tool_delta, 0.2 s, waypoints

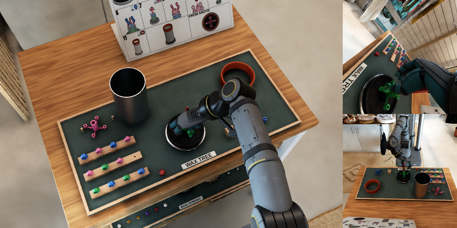R 34 862 415, -9 98 16, -98 -6 -20, 22, tips 12 22 105, 20 56 106, 5 56 106. Base. Camera 968, 0 88 47, 100 1 0

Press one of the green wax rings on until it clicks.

R502499509500500500501t500500500i500500500m500500500 B500500500
